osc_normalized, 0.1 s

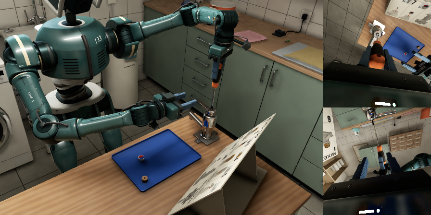R 498 216 256, 2 100 -6, -100 2 0, 50. L 493 365 316, 1 -2 -100, 28 -96 2, 32. Base. Camera 1101 -419 821, -63 53 -57, 62 78 5

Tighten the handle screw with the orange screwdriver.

[0.000, 0.000, 0.000, 0.000, 0.000, 0.000, 0.10, 0.006, -0.007, 0.000, -0.003, 0.005, 0.340, 0.50, 0.000, 0.000, 0.000]
